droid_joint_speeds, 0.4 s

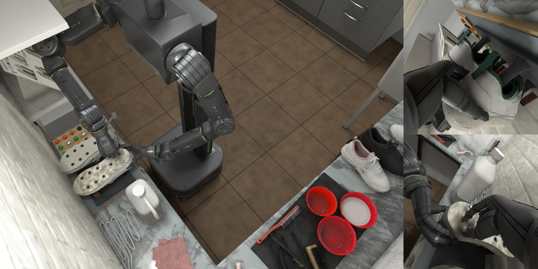R joints 82 14 -120 99 62 -26 27, 398 81 184, -7 -2 -100, 26 97 -3, 3, tips 3 27 105, 22 48 106, 5 38 58, -9 35 52, -19 35 47. L joints -20 19 -26 88 -10 32 -77, 390 93 124, 100 0 7, 0 100 0, 65, tips 13 7 104, 17 -69 106, 4 -73 105, -10 -75 102, -23 -71 92. Torso joints 863. Base. Camera 463 710 1271, -32 -37 -87, -76 65 0

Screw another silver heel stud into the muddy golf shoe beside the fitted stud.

[0.00, 0.00, 0.00, 0.00, 0.00, 0.00, 0.00, 0.83, 0.025, -0.018, 0.001, -0.024, 0.017, 0.001, 0.000, 0.000, 0.000, 0.000, 0.000, 0.000, 0.000, 0.000, 0.000, 0.00, 0.00, 0.00, 0.00, 0.00, 0.00, 0.00, 0.37, 0.000, 0.000, 0.000, 0.000, 0.000, 0.000, 0.000, 0.000, 0.000, 0.000, 0.000, 0.000, 0.000, 0.000, 0.000, 0.000, 0.000, 0.000, 0.000]
